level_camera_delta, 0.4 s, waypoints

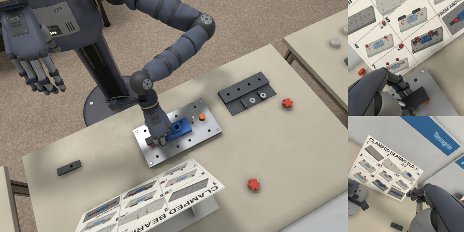R -295 421 321, 0 100 0, 26 0 -96, 96, tips 15 -12 123, 21 106 124, 4 106 125, -13 107 122, -28 104 102. L -101 765 264, -4 100 -2, -44 0 90, 22, tips 14 -28 124, 24 -65 125, 6 -65 125, -10 -43 56, -22 -42 51. Base. Camera 825, -5 91 41, 100 5 0

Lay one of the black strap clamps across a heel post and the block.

R500500500 L498487500500500500508t500505500i500495500m500496500r500500500l501501501
